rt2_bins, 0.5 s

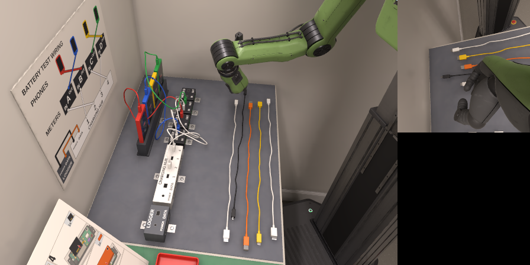R 305 -400 121, 3 -79 -62, -60 48 -64, 8, tips 18 30 106, 18 64 108, 6 43 74, -10 40 66. Base. Camera 644 462 824, -17 -66 -73, -97 25 0

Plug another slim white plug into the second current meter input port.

0 115 130 80 191 189 196 233 128 128 128 128 128 128 128 128 128 128 128 128 128 128 128
